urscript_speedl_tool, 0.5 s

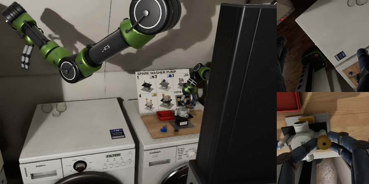R 338 638 1276, 7 100 2, 96 -7 28, 17, tips 0 -17 145, 12 16 146, -12 18 146. L -464 305 1035, -3 99 10, 45 -7 89, 126, tips 0 75 145, 12 -74 147, -12 -74 147. Base. Camera 772, 1 40 92, 100 -3 0

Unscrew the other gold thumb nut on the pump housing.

speedl(in_tool([-0.007, 0.000, -0.001, 0.00, 0.11, -2.01]), a=5) # right
rq_move(250) # right
set_thumb([0.000, 0.000, 0.000]) # right
set_index([0.000, 0.000, 0.000]) # right
set_middle([0.000, 0.000, 0.000]) # right
speedl(in_tool([0.000, 0.000, 0.000, 0.00, 0.00, 0.00]), a=5) # left
rq_move(0) # left
set_thumb([0.000, 0.000, 0.000]) # left
set_index([0.000, 0.000, 0.000]) # left
set_middle([0.000, 0.000, 0.000]) # left
set_base([0.000, 0.000, 0.000])
